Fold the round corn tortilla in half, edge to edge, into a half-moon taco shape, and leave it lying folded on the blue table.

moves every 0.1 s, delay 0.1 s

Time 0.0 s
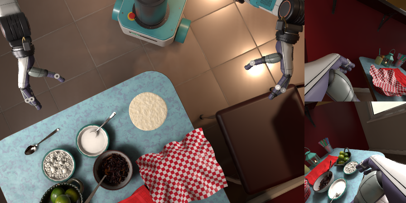C586 R414761268569552449435512425093t515490622i521603619m504605623r487605619l472601598e370761384 L577752275432552449443506582093t515510622i521397619m504395623r487394619l472399598e574794367

hold
Lm500501500
Li498500500m500515501r500508502l500502501
Li496500500m500539494r500536501l501519507
Li495500500m501558477r501558485l504543503
Lm502553465r503562465l509561482
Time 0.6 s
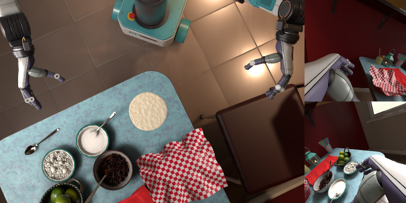C586 R414761268569552449435512425093t515490622i521603619m504605623r487605619l472601598e370761384 L577752275432552449443506582081t515510622i518397619m504431618r487427621l472417605e574794367

Lm502532470r504541461l509550468
Li499500500r503518470l507528470
Lm501503493r501505486l503509483
Ll502502494
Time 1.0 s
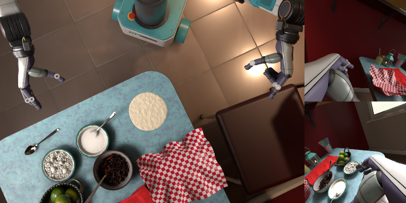C586 R414761268569552449435512425093t515490622i521603619m504605623r487605619l472601598e370761384 L577752275432552449443506582065t515510622i516397619m506463589r491468582l481466575e574794367

L493502496501500500500t500496500i500503501r500501497l501501497
L483507489503501499500t500493500i500506502l501500498
L471512482504502498500t500490500i499509503
L462515479505501498500t500489500i499510503
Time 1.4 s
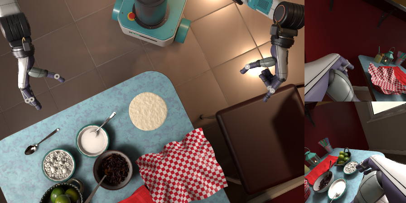C586 R414761268569552449435512425093t515490622i521603619m504605623r487605619l472601598e370761384 L572754271432554451444504583058t515505622i516401620m507463587r491469578l481468571e574794365

L457517481505501498500t500488500i499511502
R500499500 L454519482504501498500t500488500i500511502
L454520486504501498500t500490500i500511501
L453519490504501499500t500493500i500510501
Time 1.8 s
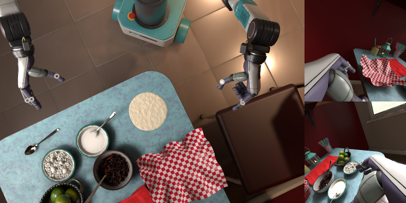C586 R414761268569552449435512425093t515490622i521603619m504605623r487605619l472601598e370761384 L553763263433560456445500584038t515491622i515414623m507463587r491469578l481468571e570796361

L453519493505502499500t500494500i500510500
L452519495505502498500i500505500
L452519498504501498500t500495500i500506500
L451519500504501498500t500494500i500504500e488503497
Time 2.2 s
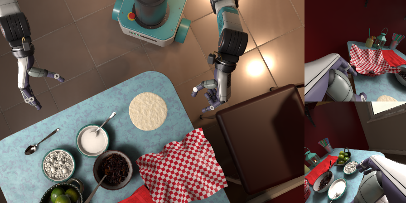C586 R414761268569552449435512425093t515490622i521603619m504605623r487605619l472601598e370761384 L532772260434564462447495585025t515484622i515424623m507463587r491469578l481468571e561799357

L451520503505502498500t500499500i500502500e490502498
L452520505505502499500t501493499i501511499m500501498r500500498l501500499e492502496
R500500500 L451519508505502499500t500503500i500501500m500501500r500500499l501500500e492502496
L452519509504502498500t500499500r500499500e494501493
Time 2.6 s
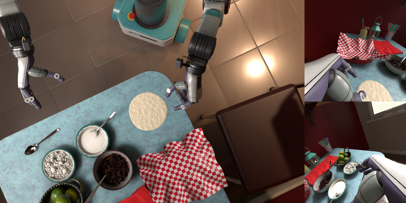C586 R414761268569552449435512425093t515490622i521603619m504605623r487605619l472601598e369761384 L510781262435568468448491585017t515479622i516431623m507464586r491469577l481468570e555801356

L457517510504501498500t499498500m500500501r500500501e494501492
L466514509505501498500t500496500e489502493
L478508506504502499500
hold
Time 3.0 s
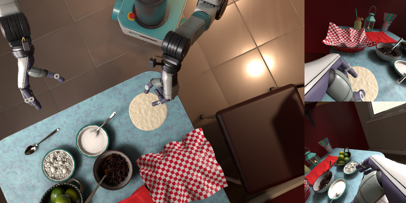C586 R414761268569552449435512425093t515490622i521603619m504605623r487605619l472601598e370761384 L493788266436572474450487585016t515477622i515429623m507464587r491468578l482468571e551801353

L499500501
L502499502
L500499501
R500500500 L500500499
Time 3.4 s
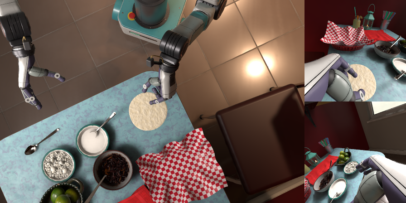C586 R415761268569552449435512425093t515490622i521603619m504605623r487605619l472601598e370761384 L493788267436573475450486586015t515477622i515428623m507464587r491469579l482468571e550801353

R500499500 L495506499e504499499
L488516499e507499500
L484523499e505500503
L484524500e499501507
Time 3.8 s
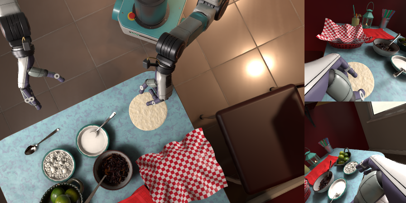C586 R414761268569552449435512425093t515490622i521603619m504605623r487605619l472601598e370761384 L489793266436573475450486586015t515477622i515428623m507464587r491469579l482468571e551801353

L489522501e499501510
L495520501e501500510
L500516500e503500509
R500500500 L501513501e503500507
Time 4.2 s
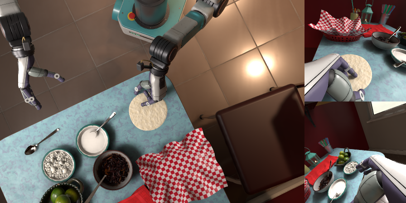C586 R415761268569552449435512425093t515490622i521603619m504605623r487605619l472601598e370761384 L485802266436572474450487586015t515477622i516429623m507464587r491469579l482468571e551801356

L500514501e502500505
Li498497500e501501503
L498513502i498496500
Li496494500
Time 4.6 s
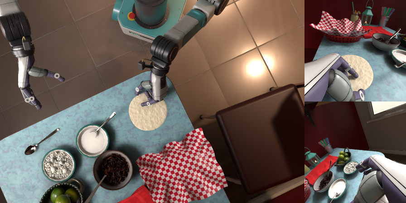C586 R415761268569552449435512425093t515490622i521603619m504605623r487605619l472601598e370761384 L486802266436571472450489586014t515477622i518432623m507464587r491469579l482468571e552801358

L497513502504500500500
L496508504i495494500
L493502509i496493500
L489500517i496495499e499500500
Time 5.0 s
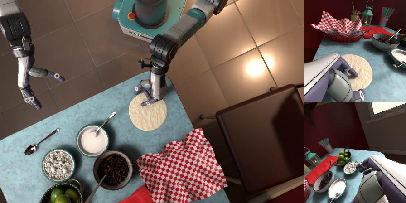C586 R414761268569552449435512425093t515490622i521603619m504605623r487605619l472601598e370761384 L485802267436572472450489586016t515477622i517427623m507464587r491469579l482468571e552801358

L485501525i496500499e505499502
L482503530500500498500i497503499e501500511
L481504533495500496500i498505499e498500518
L483505530491500494500i498506500e501499519
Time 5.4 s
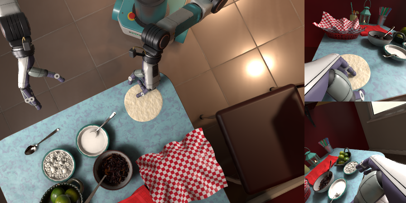C586 R414761268569552449435512425093t515490622i521603619m504605623r487605619l472601598e370761384 L478801277438573471449491586018t515477622i514423623m507464587r491469579l482468571e552802360

L487506523488501492500i499506500e502499517
L490506517486501491500i499505500e502498516
L492505513486500491500i499505499e501498514
L494505511485500491500i499505499e502498511
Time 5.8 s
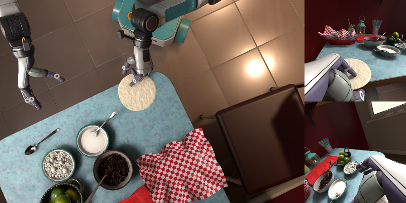C586 R414761268569552449435512425093t515490622i521603619m504605623r487605619l472601598e370761384 L473803286447573457450514585017t515477622i514426623m507464587r491469579l482468571e553801368

L495505508485500490500i499504499e503498508
L497505506485500490500e503498505
L498505504485500491500i499503500e504499503
L499505502485500491500e504500500
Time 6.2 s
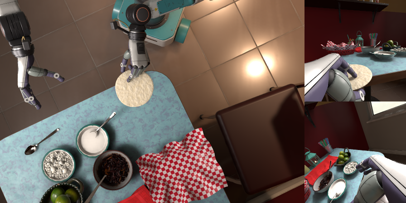C586 R414761268569552449435512425093t515490622i521603619m504605623r487605619l472601598e370760384 L472805289457568440454541579015t515477622i515429622m507464587r491469579l482468571e554800372

L500505502485500491500e504500497
L501504500484500491500e504499494
L502502499484499491500e504499492
L503497498489499493500
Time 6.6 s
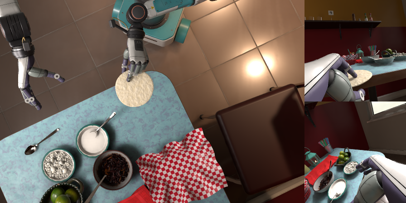C586 R415761268569552449435512425093t515490622i521603619m504605623r487605619l472601598e370761384 L472806288466557425461564567015t515477622i515430623m507464587r491469579l482468571e555800371

L505492496495500497500i499501500
L504491497i500498500
R500499501
hold
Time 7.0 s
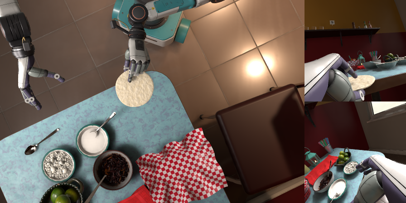C586 R415761268569552449435512425093t515490622i521603619m504605623r487605619l472601598e370761384 L474803287468553421464570562014t515477622i515430623m507464587r491469579l482468571e557800369

hold
Lt501499500i501499500
Lt505492501i503503500
hold
Lt504492500
Lt502490499i502503500
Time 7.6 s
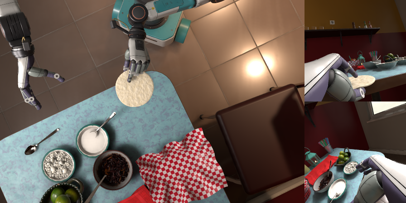C586 R414761268569552449435512425093t515490622i521603619m504605623r487605619l472601598e370761384 L473803287468553421464570562009t519471623i517431623m507464587r491469579l482468571e557800369

Lt501491499i502503500
Li502503500
Li502503500
Li502503500
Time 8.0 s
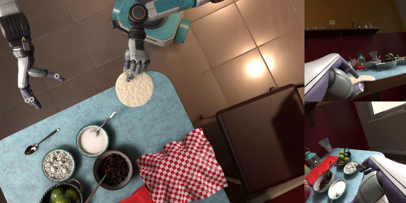C586 R414761268569552449435512425093t515490622i521603619m504605623r487605619l472601598e370761384 L473804287468553421464570562000t521462622i519434623m507464587r491469579l482468571e557800369

Li501503500
R500499501 Li501504499
R500500500 Li500506499
R499500500 Li500506499
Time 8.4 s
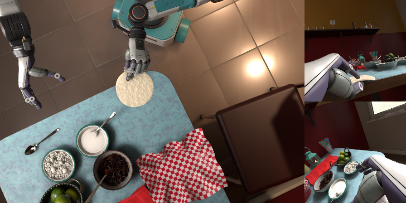C586 R415761268569552449435512425093t515490622i521603619m504605623r487605619l472601598e370761384 L474803287468553421464570562000t521461622i521438623m507464587r491469579l482468571e557800369

Li500503499
Li500505499
hold
hold
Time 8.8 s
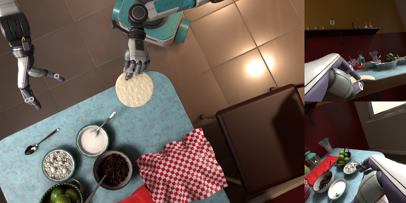C586 R414761268569552449435512425093t515490622i521603619m504605623r487605619l472601598e370760384 L473803287468553421464570562000t521461622i521444621m507464587r491469579l482468571e557800369

hold
L502492500507500504500
L502485499514500508500
L503482497517500509500
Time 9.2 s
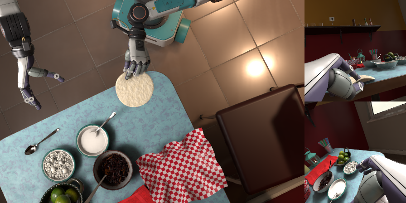C586 R414761268569552449435512425093t515490622i521603619m504605623r487605619l472601598e370760384 L474801287466557425461564566000t521461622i521445621m507464587r491469579l482468571e557800370

L504483494517500510500
L506483492516500510500
L507484489516499509500e491503488
L508487487516500509500t501499500e498503473
